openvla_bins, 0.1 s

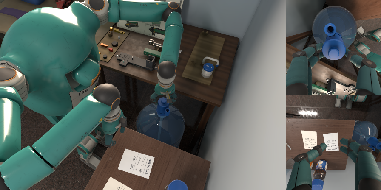R -94 141 746, 1 58 82, 33 -77 54, 35, tips 0 -27 145, 12 25 147, -12 25 147. L 99 32 1024, 2 55 83, -99 14 -7, 45, tips 0 34 144, 12 -32 147, -12 -26 147. Base. Camera 963, 0 -58 -82

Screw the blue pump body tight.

128 128 128 128 128 128 71 128 128 128 128 128 128 128 128 128 128 128 128 128 134 137 62 128 128 128 128 128 128 128 128 128 128 128 128
